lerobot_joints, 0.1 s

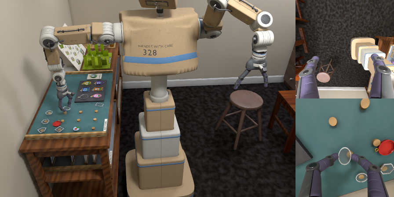R joints -29 96 -79 98 19 -3 122, -35 -592 50, 0 -1 -100, 85 -53 0, 30, tips 0 -23 146, 0 23 147. L joints 141 -13 131 110 49 38 -92, 359 387 385, 0 0 -100, 0 -100 0, 126, tips 0 75 146, 0 -74 147. Torso joints 635. Base. Camera 1364 -204 1070, -81 8 -58, 11 99 -1
{"right_j1.pos": -28.9, "right_j2.pos": 95.6, "right_j3.pos": -79.3, "right_j4.pos": 98.2, "right_j5.pos": 18.5, "right_j6.pos": -3.3, "right_j7.pos": 121.9, "right_grip.pos": 23, "right_thumb_x.pos": 0.0, "right_thumb_y.pos": -23.4, "right_thumb_z.pos": 145.8, "right_index_x.pos": 0.0, "right_index_y.pos": 22.8, "right_index_z.pos": 146.7, "left_j1.pos": 141.2, "left_j2.pos": -13.4, "left_j3.pos": 130.8, "left_j4.pos": 109.7, "left_j5.pos": 49.1, "left_j6.pos": 38.2, "left_j7.pos": -92.3, "left_grip.pos": 100, "left_thumb_x.pos": 0.0, "left_thumb_y.pos": 74.5, "left_thumb_z.pos": 146.0, "left_index_x.pos": 0.0, "left_index_y.pos": -74.1, "left_index_z.pos": 146.5, "t1.pos": 634.5, "forward.pos": 0.0, "left.pos": 0.0, "turn_left.pos": 0.0}

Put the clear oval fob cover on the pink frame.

{"right_j1.pos": -32.7, "right_j2.pos": 95.2, "right_j3.pos": -84.5, "right_j4.pos": 107.0, "right_j5.pos": 28.0, "right_j6.pos": -11.0, "right_j7.pos": 110.3, "right_grip.pos": 12, "right_thumb_x.pos": 0.0, "right_thumb_y.pos": -21.8, "right_thumb_z.pos": 145.3, "right_index_x.pos": 0.0, "right_index_y.pos": 20.9, "right_index_z.pos": 146.8, "left_j1.pos": 141.2, "left_j2.pos": -13.4, "left_j3.pos": 130.8, "left_j4.pos": 109.8, "left_j5.pos": 49.2, "left_j6.pos": 38.2, "left_j7.pos": -92.3, "left_grip.pos": 100, "left_thumb_x.pos": 0.0, "left_thumb_y.pos": 74.5, "left_thumb_z.pos": 146.0, "left_index_x.pos": 0.0, "left_index_y.pos": -74.1, "left_index_z.pos": 146.5, "t1.pos": 634.5, "forward.pos": 0.2, "left.pos": 0.0, "turn_left.pos": 0.0}
